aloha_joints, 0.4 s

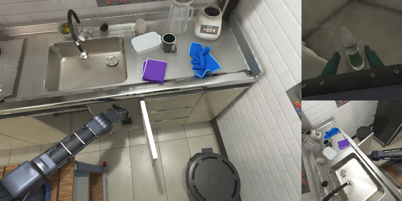R joints 46 114 15 47 -123 -48 28, 804 -368 213, 52 62 -59, 77 -64 0, 63. Camera 147 -672 1788, 41 -6 -91, -14 -99 0
[0.806, 1.988, 0.267, 0.823, -2.143, -0.836, 0.492, 0.57]

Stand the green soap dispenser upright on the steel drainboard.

[0.781, 1.999, 0.274, 0.806, -2.130, -0.827, 0.500, 0.57]
